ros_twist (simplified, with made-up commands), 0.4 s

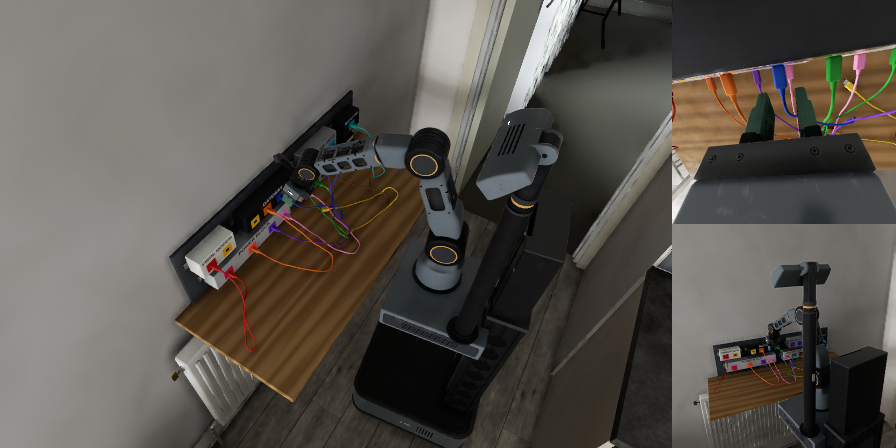R 554 23 1090, 42 -5 -91, -13 -99 0, 29. Base. Camera 32 859 2099, 26 -59 -76, -91 -40 0

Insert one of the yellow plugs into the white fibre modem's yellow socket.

twist: {linear: {x: -0.132, y: -0.073, z: 0.015}, angular: {x: 0.01, y: 0.12, z: 0.60}}
gripper: {position: 0.029}
cmd_vel: {linear: {x: 0.000, y: 0.000}, angular: {z: 0.000}}
